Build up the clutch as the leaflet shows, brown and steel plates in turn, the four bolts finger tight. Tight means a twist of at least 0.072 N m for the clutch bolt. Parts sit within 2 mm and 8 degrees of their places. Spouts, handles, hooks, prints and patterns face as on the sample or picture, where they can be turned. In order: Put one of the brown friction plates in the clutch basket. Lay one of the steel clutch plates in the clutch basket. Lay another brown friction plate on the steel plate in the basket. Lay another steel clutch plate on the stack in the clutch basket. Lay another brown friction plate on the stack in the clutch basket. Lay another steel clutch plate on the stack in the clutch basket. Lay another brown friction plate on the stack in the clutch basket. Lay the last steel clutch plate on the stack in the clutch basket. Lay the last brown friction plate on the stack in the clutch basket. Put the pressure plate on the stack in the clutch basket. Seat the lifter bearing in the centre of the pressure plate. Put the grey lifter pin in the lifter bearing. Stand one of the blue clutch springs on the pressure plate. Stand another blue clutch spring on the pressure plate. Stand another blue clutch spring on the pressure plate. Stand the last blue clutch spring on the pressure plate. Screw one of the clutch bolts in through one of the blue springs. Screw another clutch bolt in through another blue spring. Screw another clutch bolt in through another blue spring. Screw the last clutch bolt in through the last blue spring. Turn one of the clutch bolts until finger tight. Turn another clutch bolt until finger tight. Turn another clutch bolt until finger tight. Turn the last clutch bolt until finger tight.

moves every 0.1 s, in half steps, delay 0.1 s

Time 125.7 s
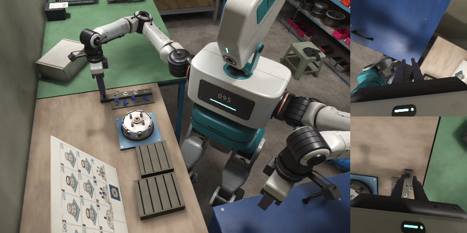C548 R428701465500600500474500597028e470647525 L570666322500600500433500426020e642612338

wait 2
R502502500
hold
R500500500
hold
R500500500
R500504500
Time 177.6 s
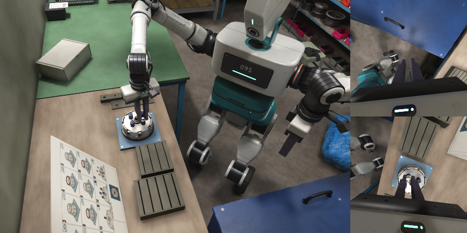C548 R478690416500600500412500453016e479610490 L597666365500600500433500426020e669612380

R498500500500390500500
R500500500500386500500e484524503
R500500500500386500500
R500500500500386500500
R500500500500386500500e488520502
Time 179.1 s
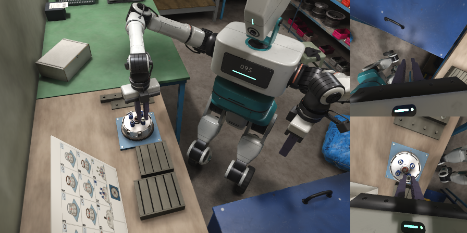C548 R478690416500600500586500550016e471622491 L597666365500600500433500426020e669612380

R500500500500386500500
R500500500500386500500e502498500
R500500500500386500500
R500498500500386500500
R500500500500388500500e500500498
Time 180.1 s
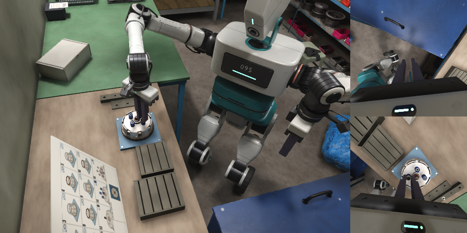C548 R478690416500600500417501556016e471623491 L597666365500600500433500426020e669612380

hold
hold
hold
hold
R500500502500548500500
R500500502500596498500e504492499
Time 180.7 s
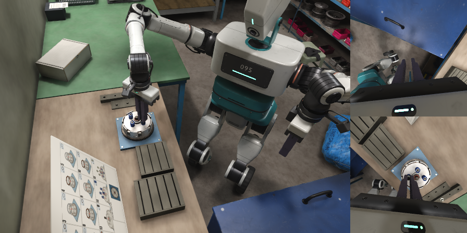C548 R478690416500600500419500559009e471623491 L597666365500600500433500426020e669612380

R500500502500612498500
R500500502502614500500
R500500500502614500500e508486497
R500500500500614500500
R500500500500614500500
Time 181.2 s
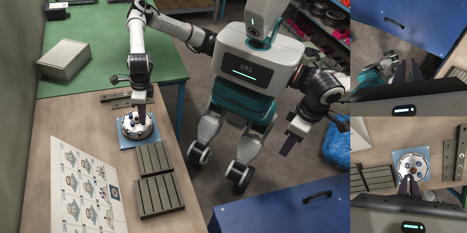C548 R478690416500600500514500599009e473619491 L597666365500600500433500426020e669612380

R500500500500614500500
R500500500500614500500e510484500
R500500498500614500500
R500500498500612500500
R500500498500612502500e506490499
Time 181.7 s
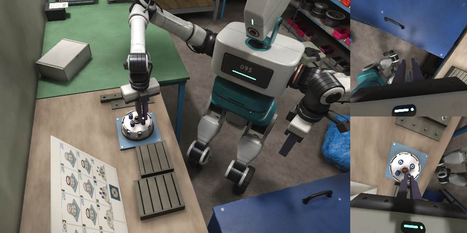C548 R478690416501600500594499533009e476614491 L597666365500600500433500426020e669612380

R500500498500614502500e500498500
R498500498498614500500e498500502
R498500498498614500500e500500502
R498500498500614500500e498502500
R498500498500614500500e500500498
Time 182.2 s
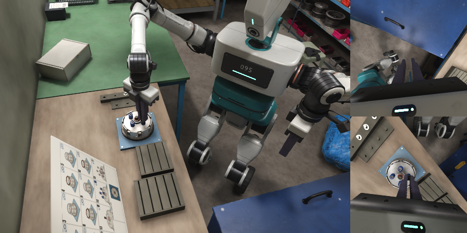C548 R479690416501600500573500432009e477612491 L597666365500600500433500426020e669612380

R498500498500614502500e500500500
R496500499500614502500e500500500
R496500499500612500500e500502500
R496500499500612500500e500500500
R496500501500614502500e500500500
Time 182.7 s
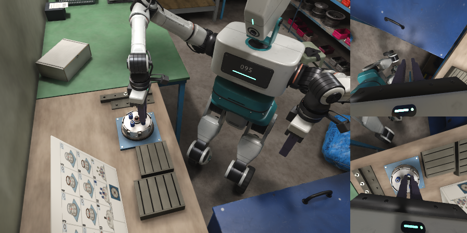C548 R479690416501600500474500403009e477612490 L597666365500600500433500426020e669612380

R496500501500614502500e500498500
R496500501500606500510
R496500501500566500507
R496500501502522502500
hold
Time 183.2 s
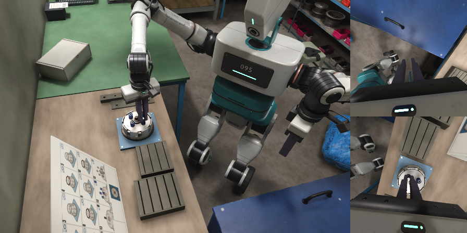C548 R479690416500600499411500455009e478611490 L597666365500600500433500426020e669612380

R500500502500500500500
hold
R500500500500492500500
R500500498500450500500e490516500
R500502500500408500500
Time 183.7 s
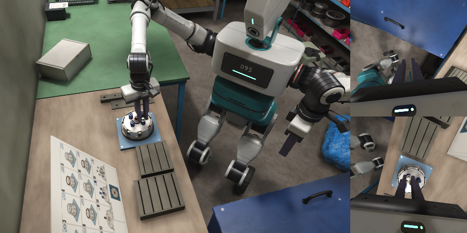C548 R478690416500600500414500449016e478611490 L597666365500600500433500426020e669612380

R498502502500390500500
R500500500500386500500e486522502
R500500500500386500500
R500500500500388500500e488520500
R500500500500388500500
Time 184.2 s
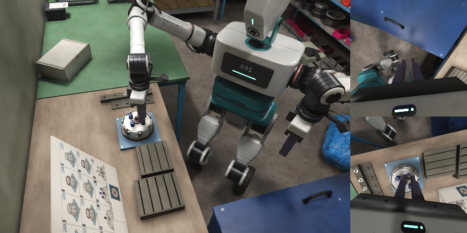C548 R478691416500600500502500400016e474616491 L597666365500600500433500426020e669612380

R500500500500386500500e490518502
R500500500498386500500
R500500500498386500500e492518501
R500500500500386500500
R500500500500386500500
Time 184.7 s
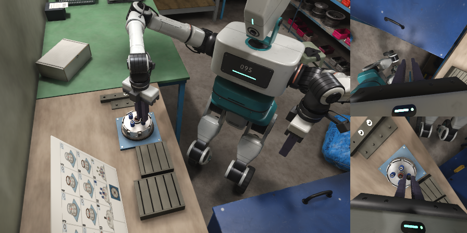C548 R478691416500600500590500456016e472621491 L597666365500600500433500426020e669612380

R500500500500388500500
R500500500500388500500
R500500500500386500500e502494500
R500500500500386500500
R500500500500386500500
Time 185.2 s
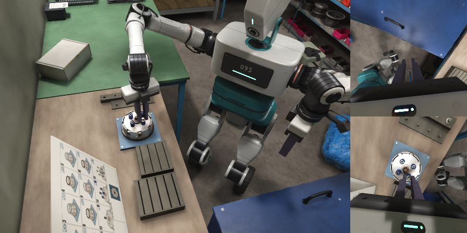C548 R478690416500600500581500559016e471622491 L597666365500600500433500426020e669612380

R500500500500386500500e502496500
R500500500500386500500
R500500500500386500500
R500500500500388500500e500500500
R500500500500388500500
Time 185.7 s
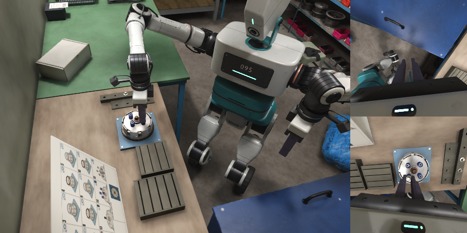C548 R478691416500600500485500599016e471623491 L597666365500600500433500426020e669612380

R500500500500386500500
R500500500500394500484e502496500
R500500500500434500500
hold
hold
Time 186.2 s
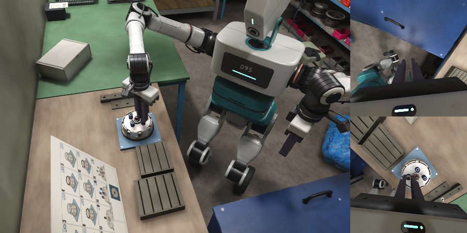C548 R478690416500600500416500555016e471622491 L597666365500600500433500426020e669612380

hold
hold
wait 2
R498500500500548500500
R498500500500596500500
R498500500500612500500
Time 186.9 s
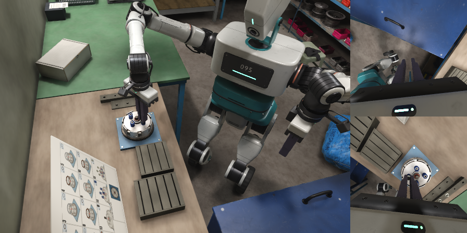C548 R478690416500600500433500574009e472621491 L597666365500600500433500426020e669612380

R498500500500614500500
R498500500500614500500e510482498
R498500500500614500500
R498500500500614500500
R498500500502614500500e513482496
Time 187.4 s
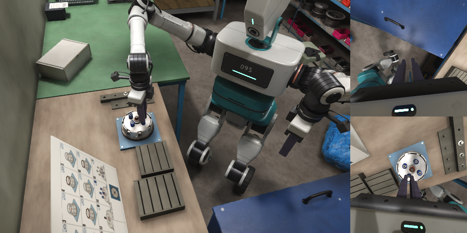C548 R478691416500600500534500594009e474616491 L597666365500600500433500426020e669612380

R498500500502614500500
R498500500500614502500e506492499
R498500500500614502500e502496500
R498500498500614500500e498502500
R498500498500614500500e500498500
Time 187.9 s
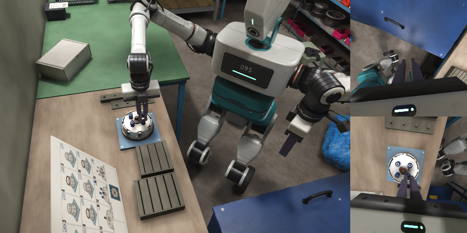C548 R478691416500600500599500513009e477612490 L597666365500600500433500426020e669612380

R498500498500614500500e498502500
R498500498500614502500e502498500
R498500498500614502500e500502500
R498500498500614500500
R498500500500614500500e498500502
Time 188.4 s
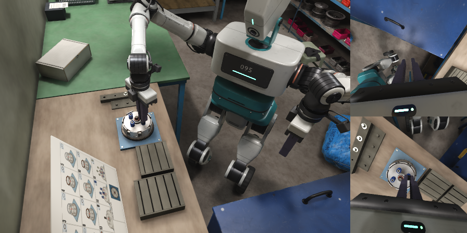C548 R479691416500600500557500418009e477613490 L597666365500600500433500426020e669612380

R498500500500614502500e498500500
R498500500500614502500e498502500
R498500500500614500500e502498500
R498500500500612500500e500502500
R498500500500614500500e502498498
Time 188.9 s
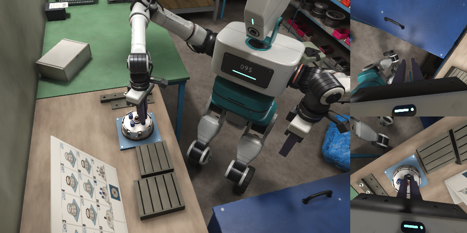C548 R479691416500600500453500412009e477612491 L597666365500600500433500426020e669612380

R498500500500606500510
R498500500500566500507
hold
hold
R500500500502492500500
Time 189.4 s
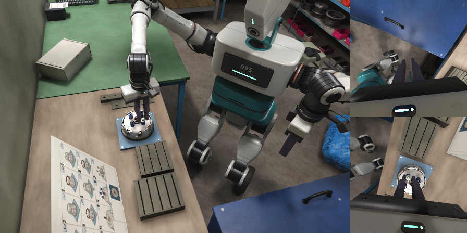C548 R478691416500600499411500455019e478610490 L597666365500600500433500426020e669612380

R502500500502452500500e492514499
R502500500500408500500
R498502500500390500500
R500500500500386500500e484522503
R500500500498386500500
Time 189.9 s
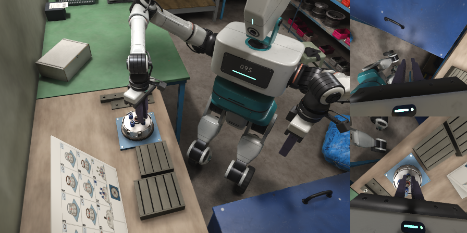C548 R478691416500600500459501409016e476613490 L597666365500600500433500426020e669612380

R500502500498386500500e487522506
R500500500500386500500
R500500500500386500500
R500500500500386500500e490520500
R500500500500388500500
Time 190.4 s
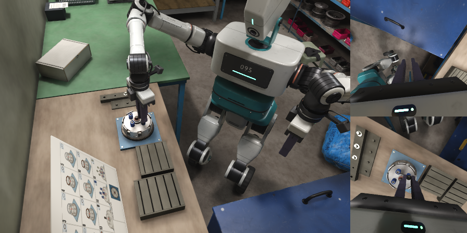C548 R478691416500600500563500422016e473619491 L597666365500600500433500426020e669612380

R500500500500388500500
R500500500498386500500e492516501
R500500500500386500500e496506501
R500500500500386500500
R500500500500386500500
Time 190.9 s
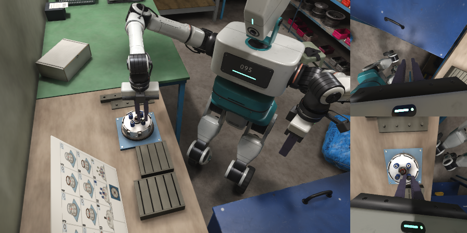C548 R478691416500600500598500520016e471623491 L597666365500600500433500426020e669612380

R500500500500388500500e502496500
R500500500500388500500
R500500500500386500500
R500500500500386500500e502498500
R500500500500386500500
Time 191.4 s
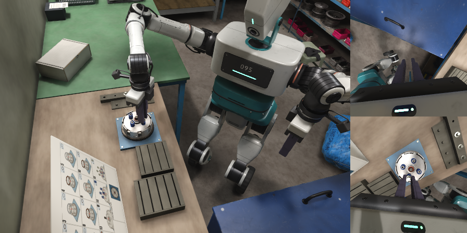C548 R478691416500600500528500596016e471623491 L597666365500600500433500426020e669612380

R500500500500386500500
R500500500500386500500e500498500
R500500500500388500500
R500500500500394500484
R500500500500434500500
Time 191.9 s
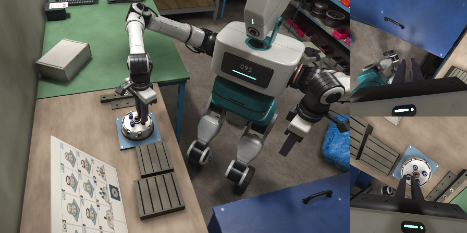C548 R478691416500600500428500570016e471622491 L597666365500600500433500426020e669612380

hold
R500500500
hold
hold
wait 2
R498500500500548500500e502498500
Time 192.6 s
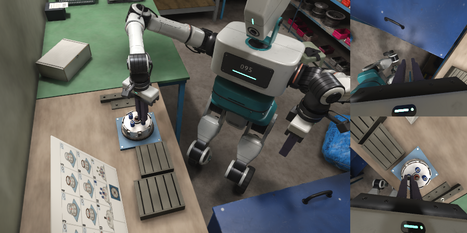C548 R478691416500600500417500555009e471623491 L597666365500600500433500426020e669612380

R498500500500596500500
R498500500500612500500
R500500500502612500500e506486499
R500500500502614500500
R500500500500614500500
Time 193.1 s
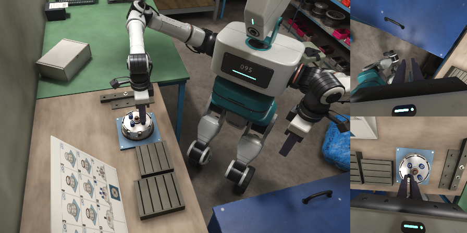C548 R478691416500600500492500600009e472620491 L597666365500600500433500426020e669612380

R500500500500614500500e508484501
R500500500500612500500
R500500500500612500500
R500500498500614502500e512482498
R500500498500614502500
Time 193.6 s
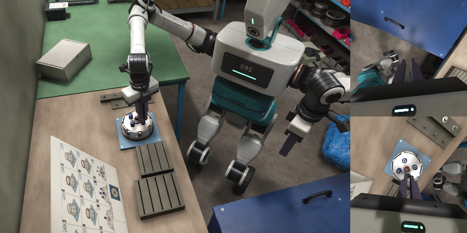C548 R478691416500600500585500553009e475615491 L597666365500600500433500426020e669612380

R500500498500614500500e512484498
R498500498500614500500e504496499
R498500498500614500500e500500500
R498500498500614500500e498500500
R498500498500612502500e500498500
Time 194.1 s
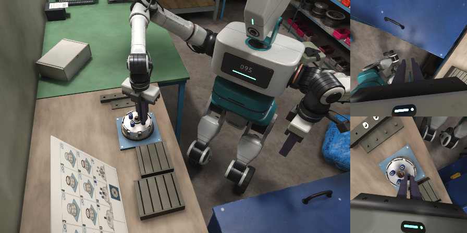C548 R479691416501600500586500449009e477612490 L597666365500600500433500426020e669612380

R498500498500612502500e500500502
R498500498500614502500e502498502
R498500498500614500500e500500502
R498500498500614500500e500498502
R498500500500614502500e500502500
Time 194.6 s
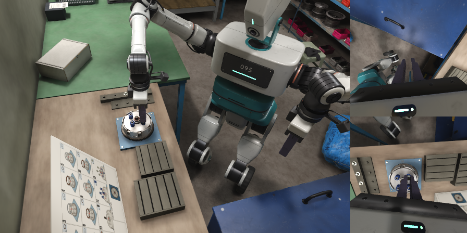C548 R479691416501600500495500400009e477612490 L597666365500600500433500426020e669612380

R498500500500614502500e500500500
R498500500500614500500e500500500
R498500500500606500510
R498500500500566500507
hold
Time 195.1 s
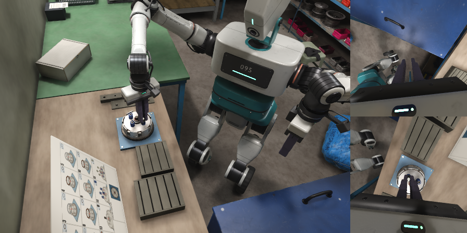C548 R479691416500600500412500452009e478611490 L597666365500600500433500426020e669612380

Re496506499
hold
hold
R500500500500492500500
R500500500500452500500
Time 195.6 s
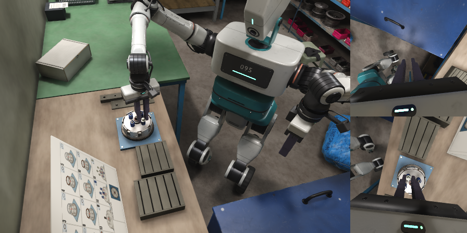C548 R478691416500600500411500454016e478611490 L597666365500600500433500426020e669612380

R500500500500408500500
R500500500500390500500e484524503
R500502500500388500500
R500502500500386500500
R500500500500386500500e488520502
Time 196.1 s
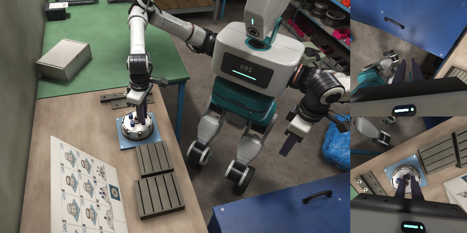C548 R478691416500600500480500402016e475616491 L597666365500600500433500426020e669612380

R500500502500386500500
R500500500500386500500e490520502
R500500500500388500500
R500500500500388500500
R500500500498386500500e490518502
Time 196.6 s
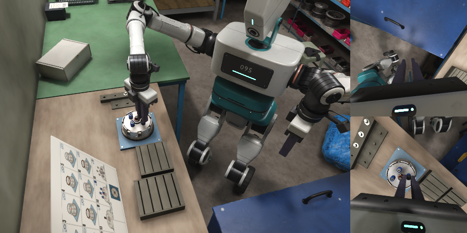C548 R478691416500600500578500437016e472621491 L597666365500600500433500426020e669612380

R500500500498386500500
R500500500500386500500e500498500
R500500500500386500500
R500500500500388500500
R500500500500388500500e502498498
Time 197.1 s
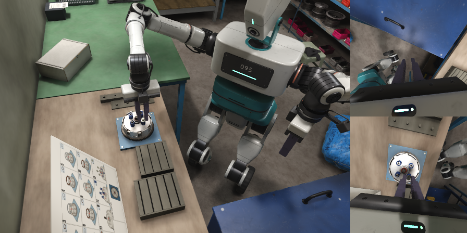C548 R478691416500600500591500540016e471622491 L597666365500600500433500426020e669612380

R500500500500386500500
R500500500500386500500e502496500
R500500500500386500500
R500498498500386500500
R500500500500386500500e500502498
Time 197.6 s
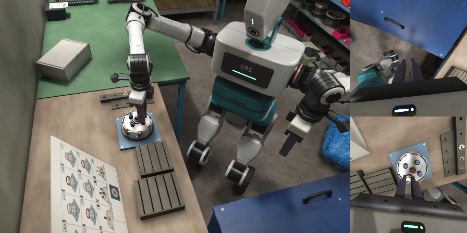C548 R478691416500600500506500600016e471622491 L597666365500600500433500426020e669612380

R498500500500386500500
R500500500500388500500
R500500500500396500484e504494499
R500502502500434500500
R500500500
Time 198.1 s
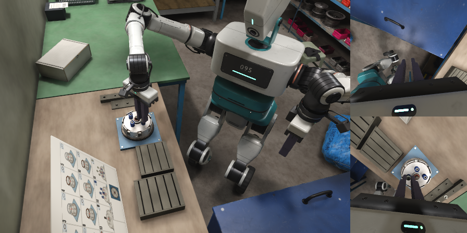C548 R478691416500600500419500558016e471623491 L597666365500600500433500426020e669612380

hold
R498500500500500502500
hold
R498500500500500500500
hold
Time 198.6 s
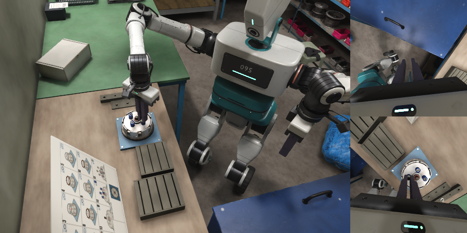C548 R478691416500600500416500555009e471622491 L597666365500600500433500426020e669612380

hold
R498500500500548500500
R498500500500596500500
R498500500500610500500
R500500500500612500500
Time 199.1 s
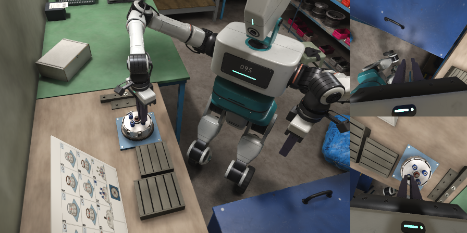C548 R478691416500600500449500586009e472620491 L597666365500600500433500426020e669612380

R500500500500612500500e508484499
R500500500500610500500
R500500500500610500500
R500500500502612500500
R500500500502612500500e511482496
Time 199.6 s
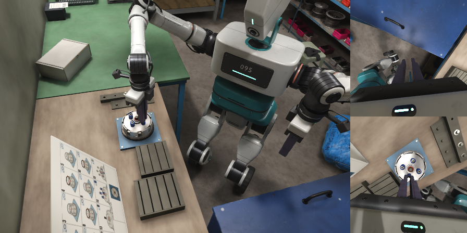C548 R478691416500600500551500586009e475615491 L597666365500600500433500426020e669612380

R500500500500610500500e504494499
R500500498500610500500e502498500
R498500498500610500500e500502500
R498500498500610502500e500500502
R498500498500612502500e498502500
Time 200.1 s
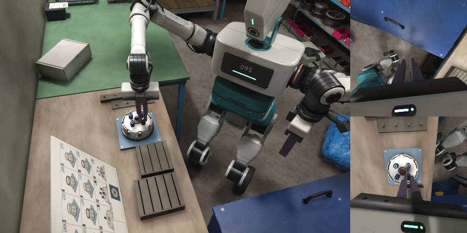C548 R478691416501600500600499498009e477613490 L597666365500600500433500426020e669612380

R498500498500612500500e500498502
R498500498498610500500e498500502
R498500498500610502500e500500502
R498500498500610502500e504496499
R498500498500606500500e500500500
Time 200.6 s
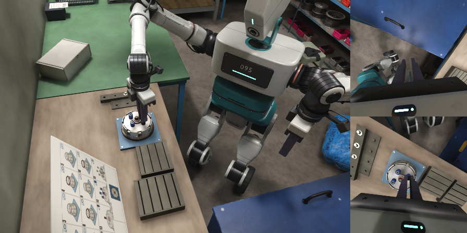C548 R479691416500600500547500412009e477613490 L597666365500600500433500426020e669612380

R498500498500598500500
R498500500500588500500e498502500
R498500500500580502500e496506501
R498500500500572502500
R498500500500560500500e502498500
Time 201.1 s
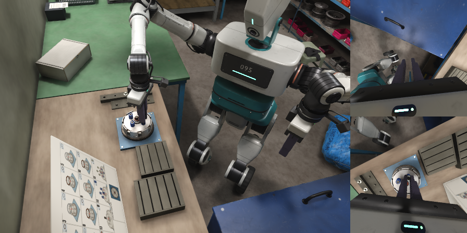C548 R479691416500600500464500407009e477612490 L597666365500600500433500426020e669612380

R498500500500536500500
hold
hold
hold
R498500500500502500510
R498500500500502500507
